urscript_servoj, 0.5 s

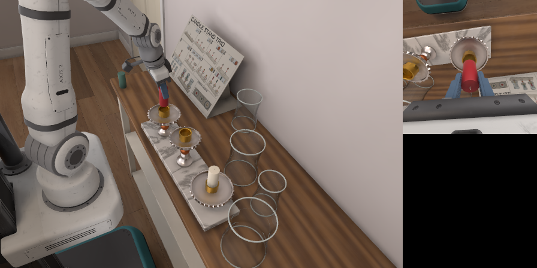R joints -34 9 129 -12 33 44, 417 212 222, 20 0 -98, 0 100 0, 32. Torso joints 480. Base. Camera 117 -595 865, 36 62 -70, 89 -45 6
servoj([-0.5973, 0.1591, 2.2474, -0.2098, 0.5763, 0.7646])
rq_move(181)
set_torso([0.480])
set_base([0.000, 0.000, 0.0000])

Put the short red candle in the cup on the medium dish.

servoj([-0.5991, 0.2015, 2.2717, -0.2354, 0.5110, 0.7953])
rq_move(193)
